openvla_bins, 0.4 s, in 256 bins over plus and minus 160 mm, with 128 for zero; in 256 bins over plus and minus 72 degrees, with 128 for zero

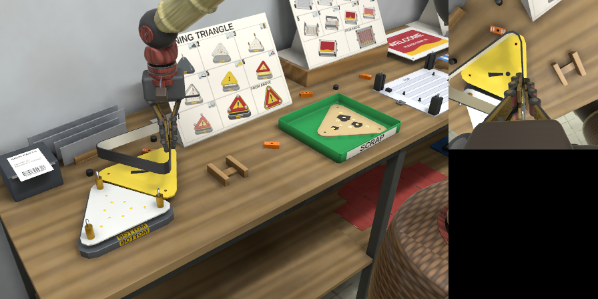R -132 -20 1112, 2 83 55, 99 -7 7, 2. Base. Camera 709, -1 -83 -55

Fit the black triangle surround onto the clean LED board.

125 122 120 128 124 126 0 128 128 128
